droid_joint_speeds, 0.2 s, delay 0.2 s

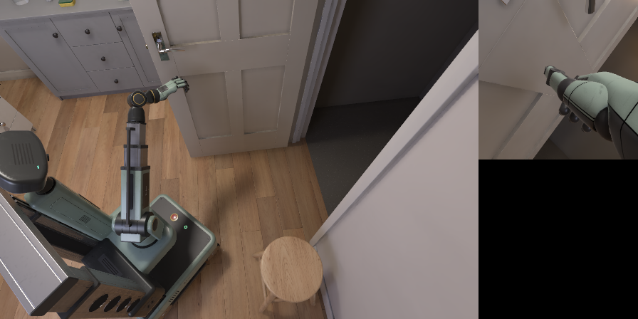R joints -35 124 75 75 -51 -71 43, 628 223 837, 55 -15 -82, 79 -22 57, 0, tips 65 95 80, 23 80 106, 4 84 111, -14 78 105. Torso joints 127. Camera 100 -618 1764, 38 35 -86, 63 -78 -4

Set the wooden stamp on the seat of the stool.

[0.00, 0.00, 0.000, 0.000, 0.00, 0.00, 0.00, 0.06, -0.268, -0.269, 0.052, 0.002, 0.035, 0.005, 0.004, 0.059, 0.025, 0.011, -0.099, -0.137, 0.000]
